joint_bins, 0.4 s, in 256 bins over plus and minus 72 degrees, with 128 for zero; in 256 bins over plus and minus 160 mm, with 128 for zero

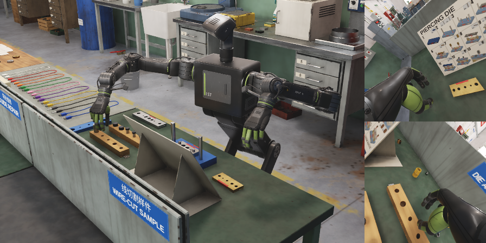R joints 100 74 -99 100 90 -53 7, 510 -356 106, 0 2 -100, 94 34 0, 35, tips 15 22 124, 24 72 126, 7 72 126, -10 40 66, -22 39 60. L joints 95 85 -71 114 82 -79 29, 436 396 209, 0 0 -100, -100 -1 0, 33, tips 15 -23 124, 23 -70 126, 6 -70 125, -10 -40 66, -21 -39 59. Torso joints 368. Base. Camera 1695 1117 939, -70 -59 -41, -63 77 -3

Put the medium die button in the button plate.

116 123 134 89 157 127 75 93 128 128 128 128 128 128 128 128 128 128 128 128 128 128 128 128 128 128 128 128 128 128 87 128 128 128 128 128 128 128 128 128 128 128 128 128 128 128 128 128 128 128
